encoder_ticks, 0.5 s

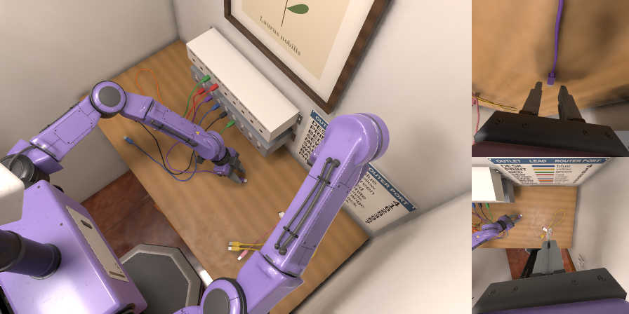R joints 131 17 63 38 1 -144 -116, 594 -234 544, 4 1 -100, 19 -98 0, 4. L joints 90 21 55 78 -70 -30 1, 588 30 44, 26 -43 -87, 85 53 0, 34. Torso joints 832. Base. Camera 290 -302 1220, 26 31 -91, 78 -63 1
3542,2243,2763,2478,2062,408,731,4,3069,2292,2675,2939,1249,1706,2054,34,832,0,0,2048

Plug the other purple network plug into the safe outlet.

3542,2243,2763,2479,2063,408,731,0,3039,2264,2654,2901,1230,1745,2066,34,832,0,0,2048
